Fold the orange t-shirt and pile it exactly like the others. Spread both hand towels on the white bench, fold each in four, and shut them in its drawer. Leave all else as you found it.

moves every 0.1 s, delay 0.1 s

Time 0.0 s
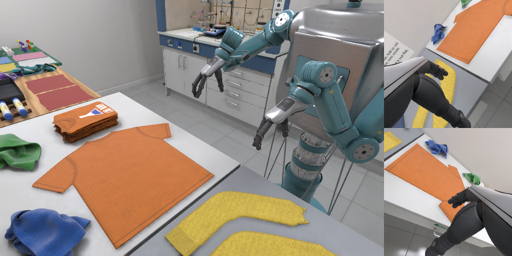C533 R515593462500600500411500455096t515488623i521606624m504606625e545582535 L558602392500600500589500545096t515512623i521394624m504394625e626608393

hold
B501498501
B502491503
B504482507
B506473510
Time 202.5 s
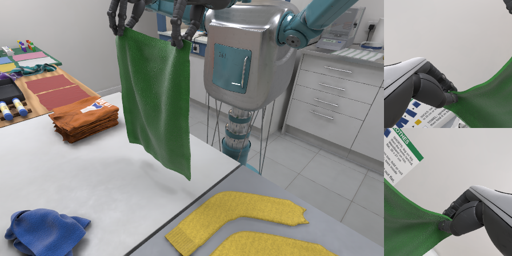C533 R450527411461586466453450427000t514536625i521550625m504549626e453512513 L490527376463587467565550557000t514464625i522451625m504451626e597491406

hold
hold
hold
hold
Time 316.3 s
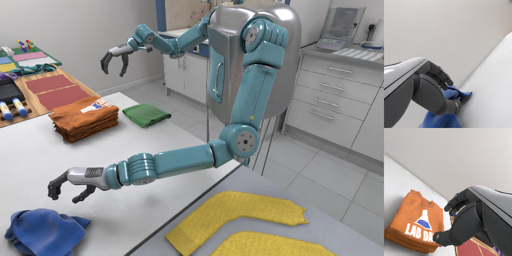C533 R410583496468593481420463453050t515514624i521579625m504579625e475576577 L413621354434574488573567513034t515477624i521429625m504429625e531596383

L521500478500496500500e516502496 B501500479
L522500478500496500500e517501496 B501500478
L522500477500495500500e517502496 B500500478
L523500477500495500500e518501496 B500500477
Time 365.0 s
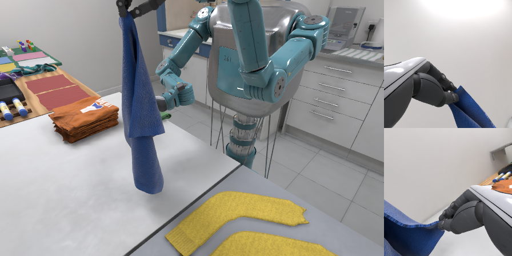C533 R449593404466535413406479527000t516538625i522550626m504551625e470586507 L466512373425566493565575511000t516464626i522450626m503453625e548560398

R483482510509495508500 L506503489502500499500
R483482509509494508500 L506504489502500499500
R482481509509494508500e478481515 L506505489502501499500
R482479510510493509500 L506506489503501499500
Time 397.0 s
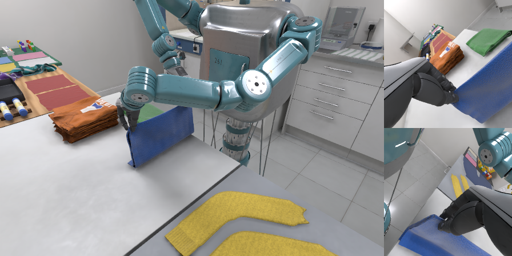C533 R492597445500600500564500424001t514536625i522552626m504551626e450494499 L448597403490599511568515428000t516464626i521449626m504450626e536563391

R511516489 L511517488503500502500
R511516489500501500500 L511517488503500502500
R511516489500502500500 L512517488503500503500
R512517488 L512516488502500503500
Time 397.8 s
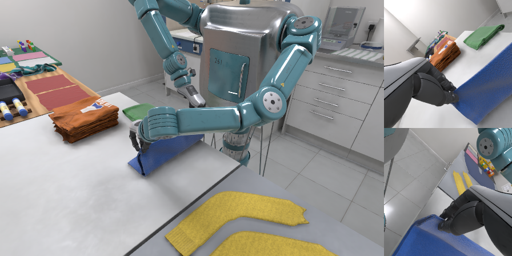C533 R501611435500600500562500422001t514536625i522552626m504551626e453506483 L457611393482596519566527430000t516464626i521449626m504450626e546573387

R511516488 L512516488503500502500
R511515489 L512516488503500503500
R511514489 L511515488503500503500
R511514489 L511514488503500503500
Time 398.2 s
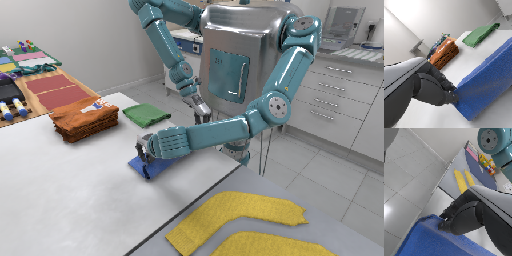C533 R506618430500600500561500421001t514536625i522552626m504551626e457513476 L462618388478595523565532431000t516464626i521448626m504450626e550576387

R510514489e505517490 L511514489503500503500e502503500
R510513490e504517492 L511514489503500503500e501503501
R510512490e505515492 L510512489503500503500
R510511490e506514492 L510512490
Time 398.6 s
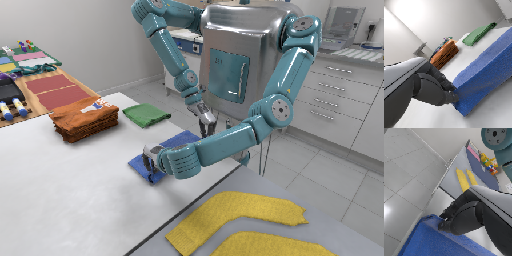C533 R510624425500600500561500420001t514536625i522552626m504551626e460519471 L467624383474592528564538433000t516464626i521448626m504450626e551577387

R509511490e505515493 L509511491502500501500
R509511491e504516494 L509511491502500501500
R509510491e504514495 L509510491501500502500
R509509491e505513495 L508509490501500502500
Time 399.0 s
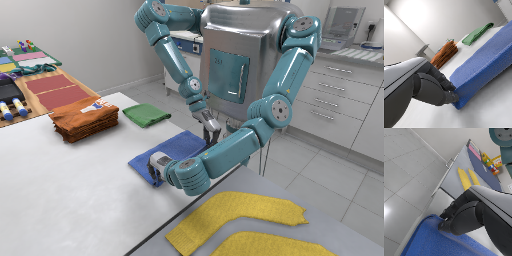C533 R514629421500600500561500421001t514536625i522552626m504551626e462526468 L471629379472591531563542434000t516464626i521448626m504450626e550577387

R508508492e504512496 L508509491
R505506495 L505506495
hold
hold
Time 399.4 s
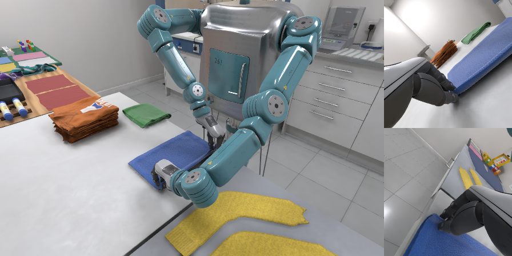C533 R517632418500600500561500421001t514536625i522552626m504551626e464530466 L473632376470590532562544435000t516464626i521448626m504450626e547573387

hold
hold
R501500498t502512496i499492497m500498498 L501501498499500499500t500485495i499507497m501502498
R502500497t501500498i500505500m500509500 L502500497497500497500t500499498i500492501m500490500
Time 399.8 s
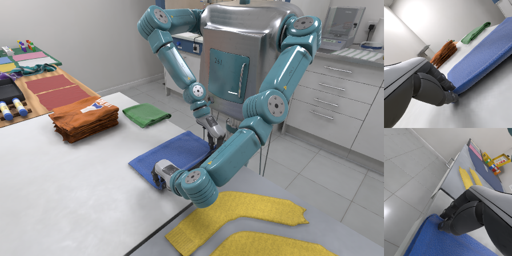C533 R517632418500600500561500421001t514536625i522552626m504551626e464531466 L474632376470590531562543435000t516464626i522448626m504450626e547573387

R503500497t501486499i500519500m500517500 L503499497496500496500t499514499i500481501m500481500
R503500497t501481500i499522500m501520500e500502500 L503500498495500496500t500519499i500477501m500477500
R503499497t501482500i499520499m501516500e501503499 L502499498495500496500t500519499i500480498m500482499
R503499497t500491500m500511500e501503499 L502499498496500495500t500510499m500490499
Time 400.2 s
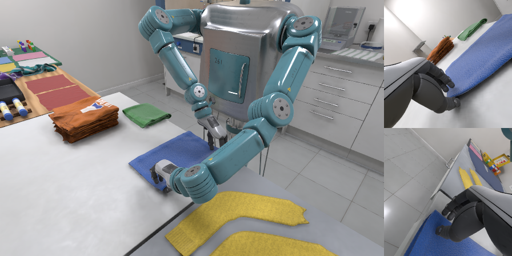C533 R519632416500600500561500421033t515522625i521570626m504569626e465531465 L475632375475593526564535432032t515477625i521430627m504430626e550575386

R503499496i500504499e501502499 L502500497496500496500
R503500496 L502499497496500496500i500499499
R503500497 L503500498496500496500
R503500497 L503499497495500496500
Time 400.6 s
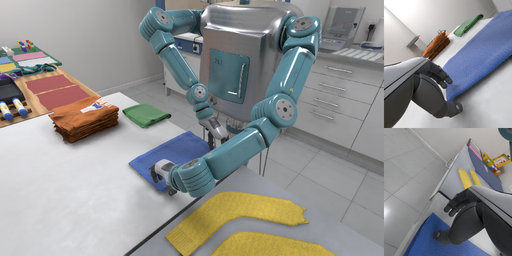C533 R520632415500600500561500421045t515517625i521577625m504577626e466532465 L476632373482596520566527430045t515484624i521423625m504423625e553576385

R503500497e500503500 L502500498495500496500
R503500497 L502499498496500496500
R503500497 L502499497496500496500
R503500497 L502500497496500496500
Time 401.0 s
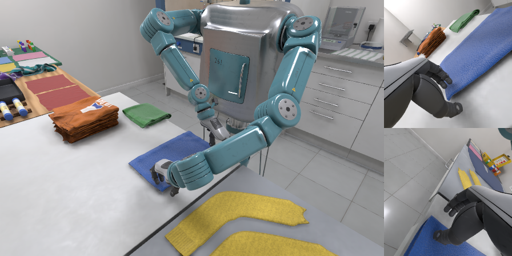C533 R521632414500600500561500421045t515517625i521577625m504577626e466532464 L477632372487598514568519429045t515484624i521423625m504423625e554576384

L502500498497500497500
R500500499
hold
hold
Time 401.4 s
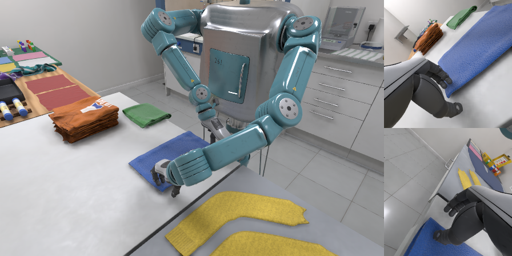C533 R522632413500600500561500421045t515517625i521577625m504577626e468532464 L478632371491599510568514428045t515484624i521423625m504423625e555575383

R504498496e500502500 L503499497499500498500
R507496493e505500497 L506497494497500497500
R507494494500501500500e506497497 L506493494496500497500
R504491496500502500500e503493499 L504490496497500497500
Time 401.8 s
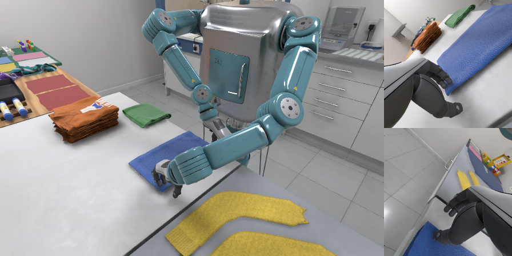C533 R523631411500600500561500420045t515517625i521577625m504577626e468533463 L480631370493600507568510428045t515484624i521423625m504423625e556574383

R501486499500503500500e496492503 L501485499
R499482501500503500500e492492505 L499482501
R498479501500503499500e489492507 L498480502
R498479502500502499500e490491507 L498480502
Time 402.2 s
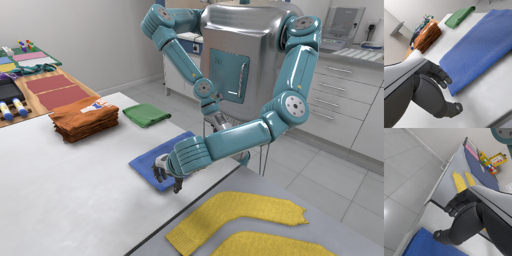C533 R524624411500600500557500418045t515517625i521577625m504577626e468530464 L480624369495600505569507428045t515484624i521423625m504423625e557573381

R497481503500502500500e489492508 L497481503
R497485503e490496507 L497484503
R498492502500501500500e493498505 L498491502
R500497500e497500502
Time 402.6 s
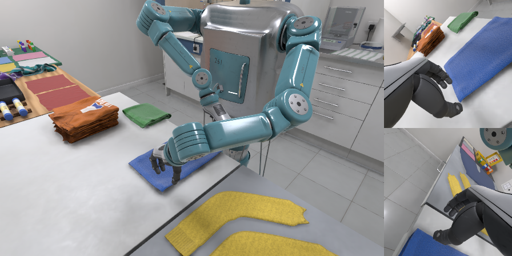C533 R523617412500600500555500417045t515517625i521577625m504577626e463527467 L479617370495600505569507427045t515484624i521423625m504423625e558571379

hold
hold
hold
B496501500
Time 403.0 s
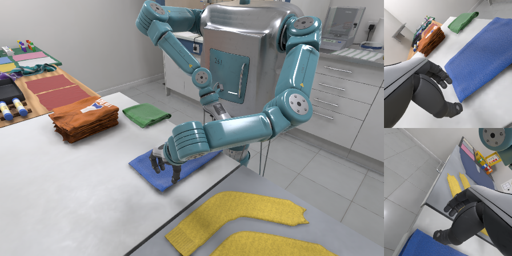C533 R523617412500600500555500416045t515517625i521577625m504577626e462527467 L479617370495600505569507428045t515484624i521423625m504423625e558571379

B486502501
R501500501 B472504502
B459507502
B449509503
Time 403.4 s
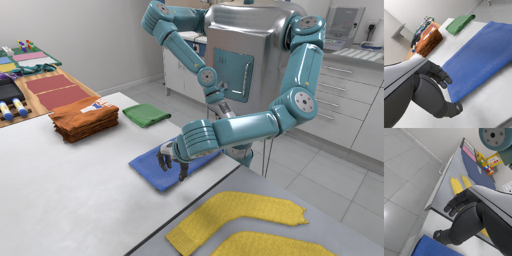C533 R530617416500600500555500417045t515517625i521577625m504577626e467527471 L486617374496600505569507428045t515484624i521423625m504423625e564571382

B444509503
B443509503
B447508503
B455507503
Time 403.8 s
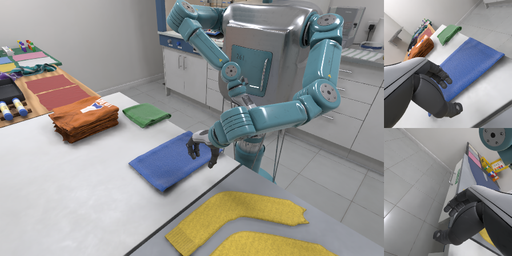C533 R552617430500600500556500417045t515517625i521577625m504577626e488527483 L508617388495600505569507428045t515484624i521423625m504423625e585571396

B466506502
B479504501
hold
hold
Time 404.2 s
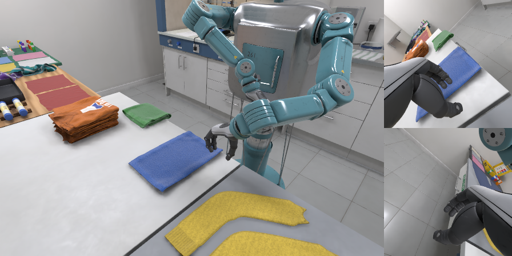C533 R564617437500600500557500417045t515517625i521577625m504577626e502527491 L521617395495600505570507429045t515484624i521423625m504423625e599571405

hold
hold
hold
hold
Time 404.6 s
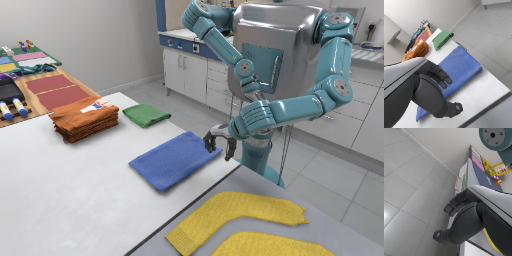C533 R563617437500600500556500417045t515517625i521577625m504577626e501527491 L520617394495600505570507429045t515484624i521423625m504423625e599571404

hold
R489500502500504500500e487507508
R477500504500508500500e476514516
R470500505500510500500e470520522
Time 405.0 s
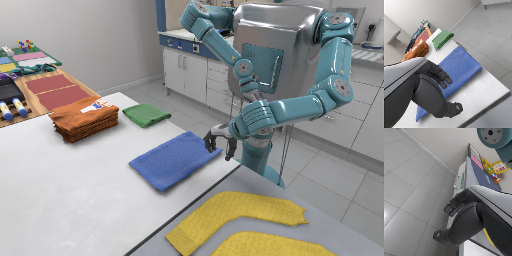C533 R560617437500600500553500415045t515517625i521577625m504577626e500528492 L520617394495600505570507429045t515484624i521423625m504423625e599571404

R468500505500511500500e470524525
R467501505500511500500e473522526
R464501504500512500500
R462501503500513500500
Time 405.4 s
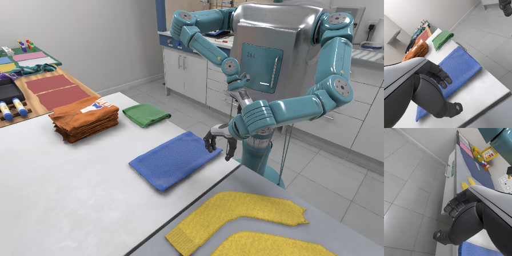C533 R547617439500600500539500408045t515517625i521577625m504577626e488537503 L520617394495600505570507429045t515484624i521423625m504423625e599571405

R460501502500514500500
R457502501500515500500
R455502500500516500500
R453502498500517500500
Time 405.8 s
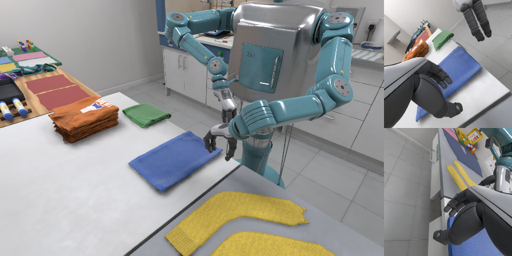C533 R529618440500600500519500402045t515517625i521577625m504577626e480539512 L520617394495600505570507429045t515484624i521423625m504423625e599570405

R452502496501518501500e491499515
R453502494501518501500e494498511
R454503493500518500500e495500509
R454504492500518500500
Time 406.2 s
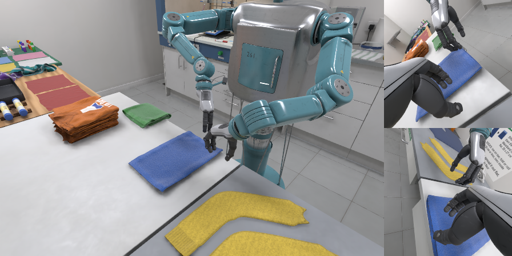C533 R509618439500600500494500400045t515517625i521577625m504577626e476539519 L520617394495600505570507429045t515484624i521423625m504423625e599571405

R455505490500517500500
R458504489500516500500
R460505489500516501500
R463505488500515501500e504504494
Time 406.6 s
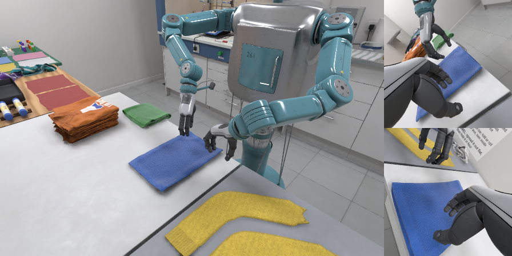C533 R491620435501600500469501405045t515517625i521577625m504577626e475541521 L520617394495600505570507429045t515484624i521423625m504423625e599571404

R466505488500514500500e505504492
R469505488500512500500e506505491
R471505489499511501500e506507490
R473505488499511501500
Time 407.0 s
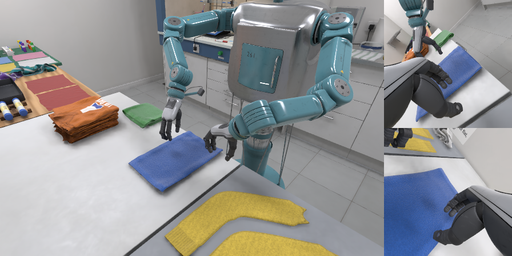C533 R477622430501600500451501413045t515517625i521577625m504577626e477543518 L520617394495600505570507429045t515484624i521423625m504423625e599570405

R476505490500510500500
R485503493500506500500
hold
hold
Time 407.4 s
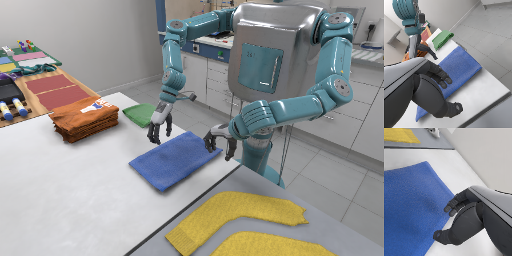C533 R468624427501600500442500419045t515517625i521577625m504577626e480546514 L520617394495600505570507429045t515484624i521423625m504423625e599570405

hold
hold
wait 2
R499499499
hold
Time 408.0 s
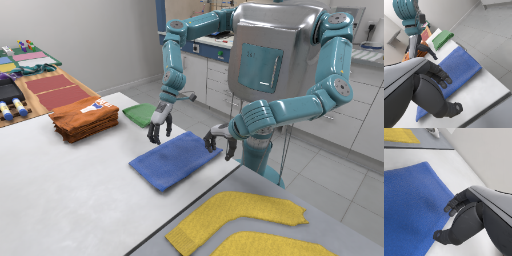C533 R469624427500600500442500419045t515517625i521577625m504577626e480546514 L520617394495600505570507429045t515484624i521423625m504423625e599570405

hold
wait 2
L497499501500500502500
L491498503500500505500
L485496506501500509500
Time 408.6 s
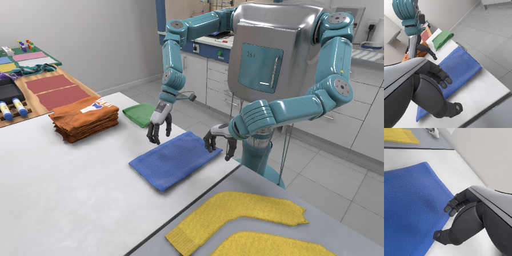C533 R468624426500600500442500419045t515517625i521577625m504577626e480546513 L519617395494600505570508429045t515484624i521423625m504423625e599571405

L479494508501500513500e501503501
L474491509501499517500e503503500
L470488510501498520500e503504501
R500500500 L467484511501497523500e502506503
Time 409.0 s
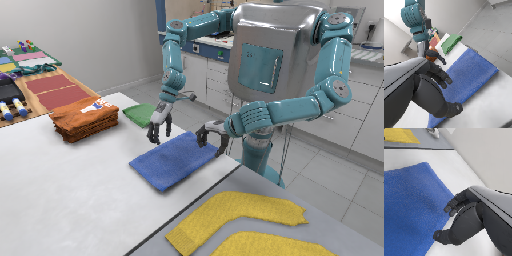C533 R468624426500600500442500419045t515517625i521577625m504577626e480546513 L510614398477597506568521429045t515484624i521423625m504423625e599572405

L465480510502494524500e502508504
L464476508502492525500e502509505
L465474504502489526500e503509504
L468473500503486526500e504509505
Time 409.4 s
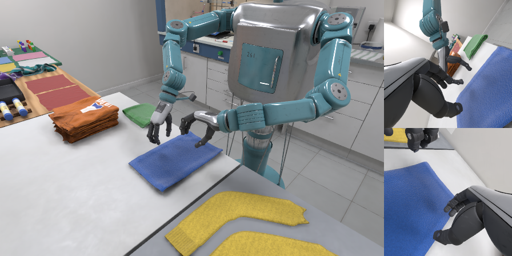C533 R468624426500600500442500419045t515517625i521577625m504577626e480546513 L497607402450586506563542434045t515484624i521423625m504423625e600575407

L473474495504482524500e504510506
L478476490504479521500e504510506
L483483484504476516500e504511506
L489491479505474511500e503511507
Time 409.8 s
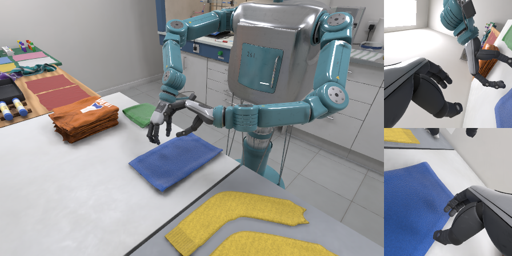C533 R468624426500600500442500419045t515517625i521577625m504577626e480546513 L482593400421560493556568453045t515484624i521423625m504423625e601578409

L496501477506473507500e504512507
L503511477507472501500e504511507
L509524479508472494500e504511508
L514531483509474490500e503510508
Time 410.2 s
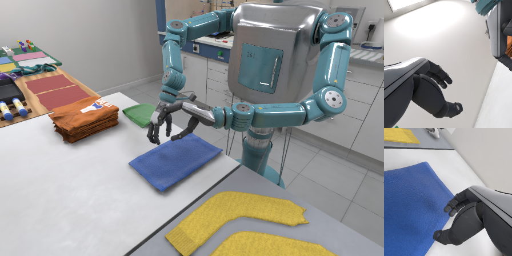C533 R468624426500600500442500419045t515517625i521577625m504577626e480546513 L479592391421553470560577477045t515484624i521423625m504423625e602582411

L518536487511476486500e501508507
L516532489514478484500e495503505
L510523492518480484500e486497504
L505516497521483484500e480492502
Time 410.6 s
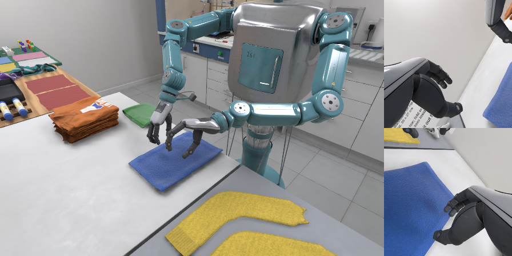C533 R468624426500600500442500419045t515517625i521577625m504577626e480546513 L486606384446570454574566513045t515484624i521423625m504423625e602585414

L504512505522487484500e479490502
L505510513521491484500
L506508520519495485500
L506507523517498486500
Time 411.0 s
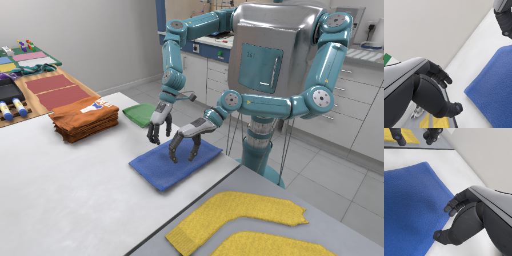C533 R468624426500600500442500419045t515517625i521577625m504577626e480546513 L490614385476593472580535548045t515484624i521423625m504423625e594582415

L505504522515499488500
L504502520513500490500
L504500516510501492500
L503500512507502494500
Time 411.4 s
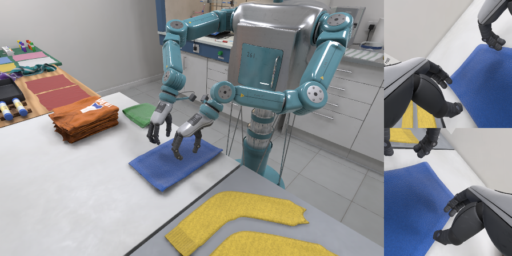C533 R468624426500600500442500419045t515517625i521577625m504577626e480546513 L493616395493599491583511554045t515484624i521423625m504423625e589579416

L502500507
L501500503501500499500
hold
hold
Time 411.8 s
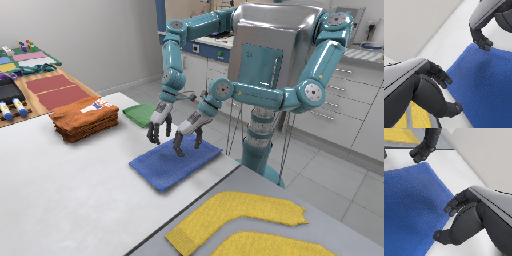C533 R468624426500600500442500419045t515517625i521577625m504577626e480546513 L494616399500600500585500553045t515484624i521423625m504423625e588578416

Rm500499500 Lt500501500i500499500m500499500
R500503500t500497500i500503500m500503500 L500504499t500503500i500496500m500497500
R500505500 L500509500m500497500
R501508499i500503500 L499514500
R501510499 L499518500
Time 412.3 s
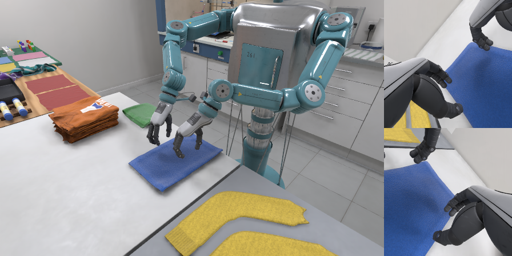C533 R468625426500600500442500419049t515515625i521579625m504579626e480547513 L494618399500600500584500554050t515486624i521420625m504421625e588579417

R501512499 L500521500500500499500
R501513499 L500522500
R501512500 L499521500
R501511499 L500519500
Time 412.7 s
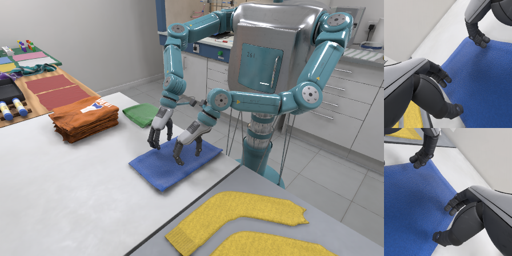C533 R469630426500600500442500419051t515514625i521580625m504580626e482550512 L494626399501600500584500553052t515486624i521420625m504420625e587581419

R501509499 L500516500
R501507500 L500512500
R500503500 L500506500
R500502500
